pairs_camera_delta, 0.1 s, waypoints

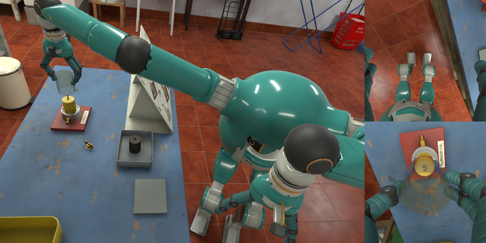R -407 -150 834, -14 73 67, 99 12 8, 49, tips 0 -34 145, 12 32 147, -12 33 146. L 152 210 508, -15 73 67, -93 -32 15, 126, tips 0 75 145, 12 -74 147, -12 -74 147. Base. Camera 1479, 15 -73 -67

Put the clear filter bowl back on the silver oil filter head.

R: position x=-8 y=+40 z=+34 rotation rx=-0.1 ry=-0.2 rz=+0.2 grip=-15 thumb thumb_x=+0 thumb_y=+26 thumb_z=-8 index index_x=+0 index_y=-21 index_z=-6 middle middle_x=+0 middle_y=-21 middle_z=-5 | L: position x=+0 y=+0 z=+0 | base forward=+0 left=-1 turn_left=+0.0
